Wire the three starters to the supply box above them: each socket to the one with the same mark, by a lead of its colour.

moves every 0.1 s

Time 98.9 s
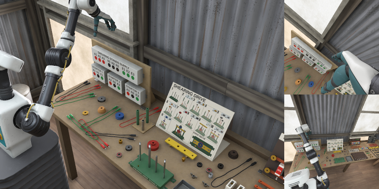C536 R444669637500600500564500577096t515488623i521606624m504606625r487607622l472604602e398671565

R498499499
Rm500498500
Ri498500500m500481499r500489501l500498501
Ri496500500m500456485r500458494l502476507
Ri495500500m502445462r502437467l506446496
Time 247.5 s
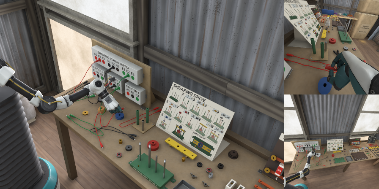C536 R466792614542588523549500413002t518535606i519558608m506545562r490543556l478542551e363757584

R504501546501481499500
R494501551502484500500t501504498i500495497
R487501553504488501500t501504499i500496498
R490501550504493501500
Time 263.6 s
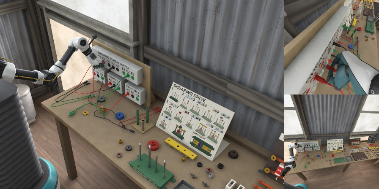C536 R426758694506586550573530439002t519534606i519557608m507545562r490543556l478542551e350749640

R500497501
R501497502
R501498503
R501497502
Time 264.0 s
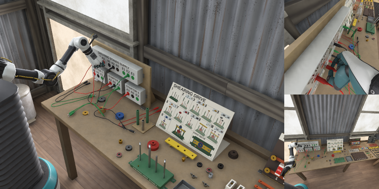C536 R427757694506586550573530439002t519534606i519557608m507545562r490543556l478542551e351748640

R500497501
hold
Rt501504498i501494497
Rt501505498
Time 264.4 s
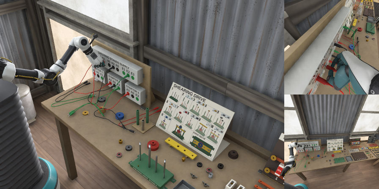C536 R427757695506586550573530439002t519534606i519557608m507545562r490543556l478542551e351748641

Rt501506497i501493496
R499498501t501513494i502487492m500499502r500499501
R500498502t503521487i505480485l501500501
R501497503t503523485i505477482m500500501
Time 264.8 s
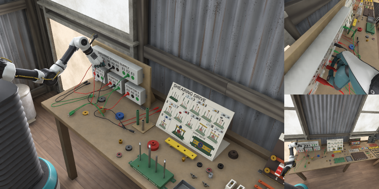C536 R427757695506586550573530439001t518535605i520557608m507545563r490543557l478542551e351747641

R501497505t504524485i505475481r500501499l501500500
R501497505m500500499l500500499
R501497505m500500499
R501497506t504524484
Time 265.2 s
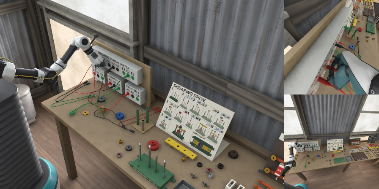C536 R428757696506586550573530439000t518536606i518557608m507545563r490543556l478542551e351746642

R501498507
R501497508
R502497508
R502498509
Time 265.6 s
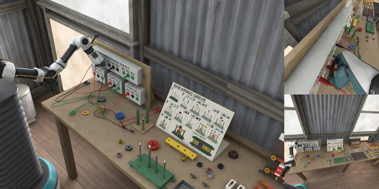C536 R428757697506586550573530438000t517537605i518557608m507545563r490543556l478542551e351745643

R503498510
R502498509
R501498508
hold
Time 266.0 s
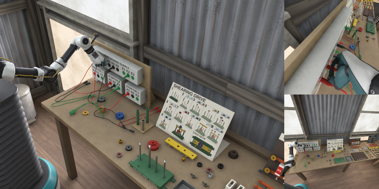C536 R429757697506586550573530438000t517537605i518557608m507545563r490543556l478542551e351744643

hold
hold
R499498503
R498498499
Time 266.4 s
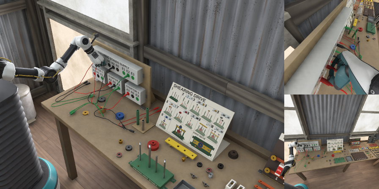C536 R429757697506586550573531439000t518537605i518557608m507545563r490543556l478542551e351744643

R498498499
R498498499t502518488i504480486
Rt500507496i501492496
R497498499t500499500i500501500
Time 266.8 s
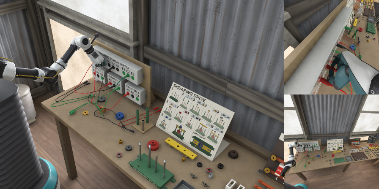C536 R429757697506586550573530439000t518536606i518558609m507545563r490543556l478542551e352745642

R491497493t500497500i500503500
R484497485t500499500i500500499
R479496476498501497500t500498500i500501499
R478494471497502494500t499491500i499509499m500499503r500499502l500499501
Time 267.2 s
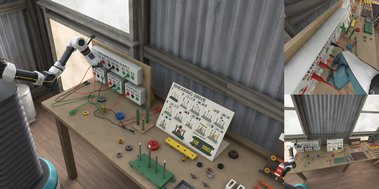C536 R423756690509587549573528438004t518533606i518560608m507545563r490543556l478542551e350751639

R480495467494503491500m500499506r500500504l501497503
R482495464492504488500t499494501r500499505l501498505
R483496465492504487500t500498501m500500506r500499503
R484497468493504488500m500500506r500497504l500500502
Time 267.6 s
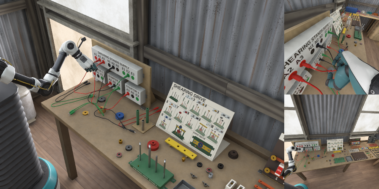C536 R417755676525588540573510433016t517526606i517569608m507544570r490542561l479539556e343761632

R487497475494504490500r500498503l500500502
R491497483495503493500r500498503
R495498491r500500502l500500502
Rr500500502
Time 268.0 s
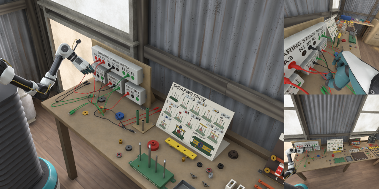C536 R414755669534588534571500430016t518525606i517569608m507544574r490540565l478539558e338766628

R499498499l500500502
hold
Rl501500501
B499498501
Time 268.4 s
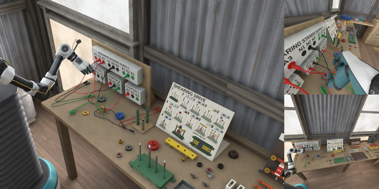C536 R414755669534588534571500430016t518525607i517569608m507544574r490540566l479539559e339766628

B498491503
B496482507
B494473510
B492465513
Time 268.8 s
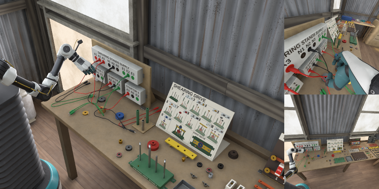C536 R417754668533588535572500431016t518525607i517569608m507544574r490540566l479539559e343766624

B491459514
B490456515
B490456516
B490458516
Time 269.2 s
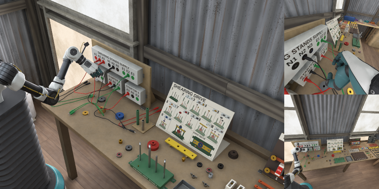C536 R430755660531588537576500435016t518525607i517569608m507544574r490540566l479539559e356766615

B491463514
B493469511
B495477508
B497486505
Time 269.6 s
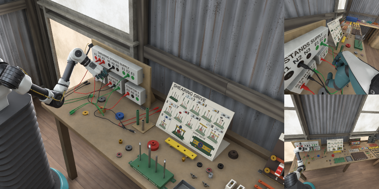C536 R437755657530588537578500437016t518525607i517569608m507544574r490540566l479539559e365766610

hold
hold
hold
hold
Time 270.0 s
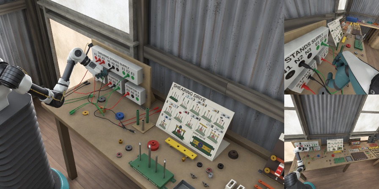C536 R437754658530588537578500437016t518525607i517569608m507544574r490540566l479539559e365766609

hold
hold
hold
hold
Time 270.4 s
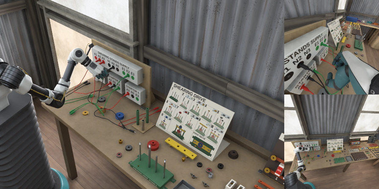C536 R438755657530588537578500437016t518525607i517569608m507544574r490540566l479539559e366766608

hold
R506500490500502499500
R515503479501504499500
R521505472501505499500
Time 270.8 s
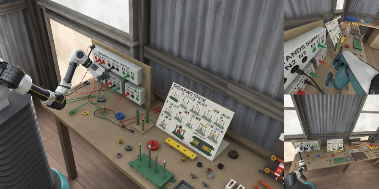C536 R442756652532587537576500435016t518525607i517569608m507544574r490540566l479539559e369767605

R520505472501505499500
R519505473501505499500
R518504474501505498500
R518506474501506498500
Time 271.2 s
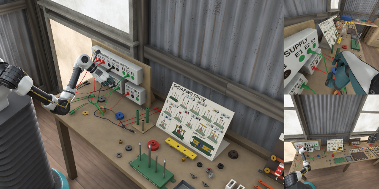C536 R450759641536586536571499429016t518525607i517569608m507544574r490540566l479539559e377768592

R518508473501507499500
R518509472501507499500
R518509472501507499500
R516513474500508499500
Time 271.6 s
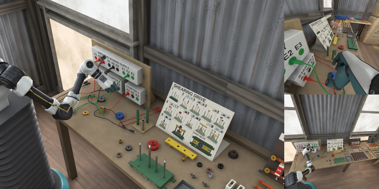C536 R458763630541585533563500423016t518525607i517569608m507544574r490540566l479539559e384766579

R513515475500508499500
R511517476500509499500
R510517476501509499500
R509520478501509499500
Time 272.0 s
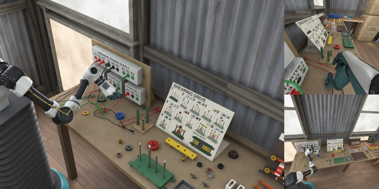C536 R464771620545584529553500415016t518525607i517569608m507544574r490540566l479539559e387765569

R507521478500510499500
R506522479500510500500
R506522479500511499500
R505526478500514499500
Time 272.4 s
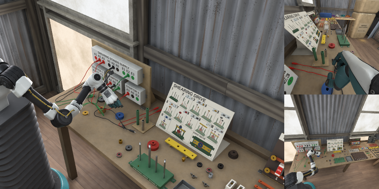C536 R467781611550584522540500408016t518525607i517569608m507544574r490540566l479539559e387765563

R504530478500517500500
R501529481500520501500
R498524486500520501500
R496521489499520500500
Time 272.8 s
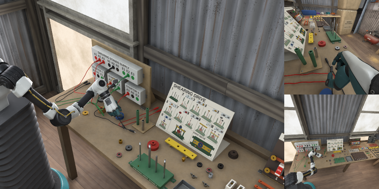C536 R468792603553584508514500401016t518525607i517569608m507544574r490540566l479539559e385767567

R496520491499520500500
R495519492500520501500
R495518493500520502500
R496517494500520503500
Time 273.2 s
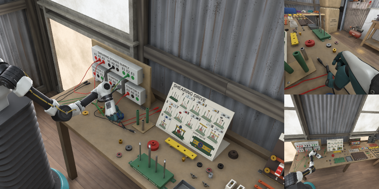C536 R466800599552585494489500401016t518525607i517569608m507544574r490540566l479539559e384767576

R497516496501519504500
R497513497501516503500
R497509498501512502500
hold
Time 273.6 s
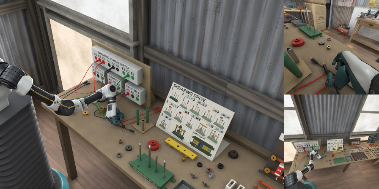C536 R466806598546587483467500406016t518525607i517569608m507544574r490540566l479539559e386763585

R498499499500502500500
R499498499
hold
R499498500
R502501498
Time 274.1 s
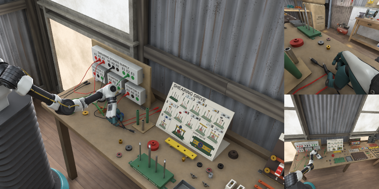C536 R466807598546587483465500406016t518525607i517569608m507544574r490540566l479539559e386763586

R509506495500499500500
R513509493
R511510494501499500500
R507510496
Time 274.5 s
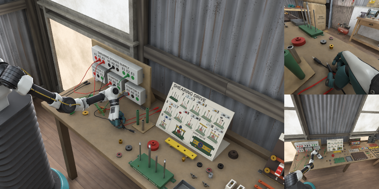C536 R470811596546587483466500406016t518525607i517569608m507544574r490540566l479539559e388761588

R504510497
R501507499
R499503499
hold
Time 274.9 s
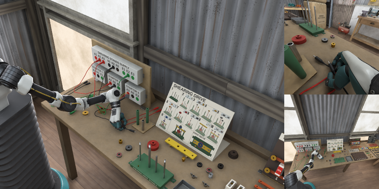C536 R471814595546587484466500406016t518526606i517569608m507544574r490540566l479539559e389760590

Rt499499501
Rt499504501i500495500
hold
Ri501495500
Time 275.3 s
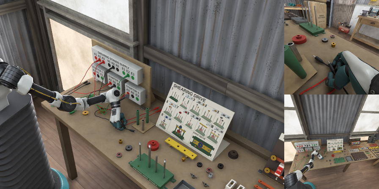C536 R472814596546587484467501406013t518527606i517565608m507544574r490540566l479539559e389760590

Rt499498500i500495500
Ri500495500
Ri500495500
Ri500495500
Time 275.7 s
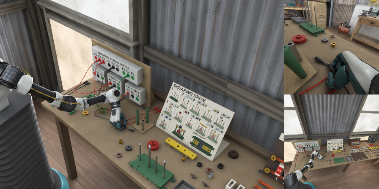C536 R472814595546587484466501406011t518526605i518560608m507544574r490540566l479539559e389760590

Ri501495500
Ri501495500
Ri501495499
Rt499501501i500498499
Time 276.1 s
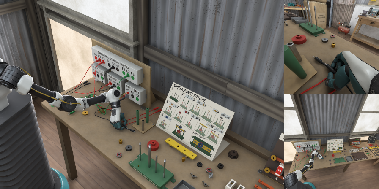C536 R472814595546587484466501406009t518526605i519555608m507544574r490540566l479539559e389760590

Rt500506500i501495497m500500498r500501498l500500499
Rt500510498i501492495m500500497r500500497l500500497
Rt500510497i502491495m500500497
Rt500509497i502491495m500500497r500500497l501500497
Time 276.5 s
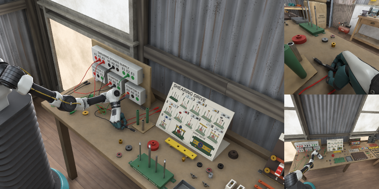C536 R472814595546587484466501406002t519531605i519553607m507544572r490540564l479539557e389760590

Rt500508497i502489495m500500497r500500497
Rm500500497l501501498
Rt499508496i502488494m500500497r500500497l500500498
Rt499508496i503487493m500500497l500500498
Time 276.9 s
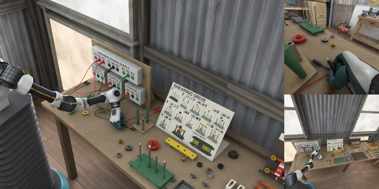C536 R472814595546587484466501406000t520535605i520549606m507544567r490540560l479540554e389760590

Rt499509496i502490494m500500497r500501497l500500498
Rt499509496m500500497l500501498
Rm500500497
Rt499510496i502490493m500501498r499501499l500501499
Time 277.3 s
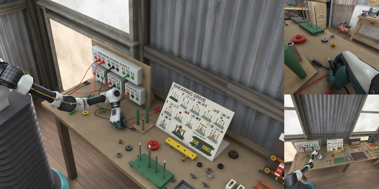C536 R472814595546587484466501406000t520535606i520548607m507544564r491541557l479540552e389760590

Rl500501499
hold
Rt499507497i501494495m500500501r500500501l500500501
Rt498498500i499508499m500499505r500500503
